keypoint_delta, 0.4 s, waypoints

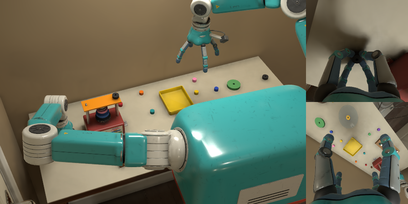R 155 925 1142, 0 100 0, -96 0 -28, 126, tips 0 -73 123, 72 0 123, 0 72 123, -72 0 123. L -332 1217 980, 1 100 0, -20 0 98, 19, tips 0 16 122, 16 0 122, 0 -16 122, -16 0 122. Base. Camera 1230, 0 71 70, 100 0 0

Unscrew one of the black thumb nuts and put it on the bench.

R500500500 L500501500499500505502500495t500504500i503500500m500497500r497500500 B500500500
